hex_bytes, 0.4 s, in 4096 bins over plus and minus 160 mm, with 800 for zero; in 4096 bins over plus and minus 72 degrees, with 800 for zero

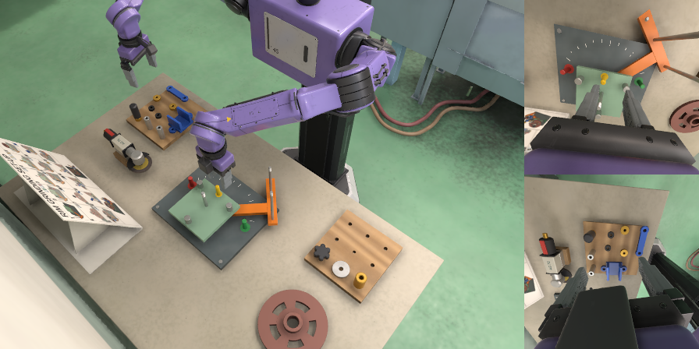R -422 944 1060, 0 100 0, 45 0 89, 94. L -157 979 667, 0 100 0, 75 0 -66, 44. Base. Camera 1965, -3 82 57, 100 4 0

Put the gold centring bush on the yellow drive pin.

8008008008008008000008ACD6F69B800800800896800800800
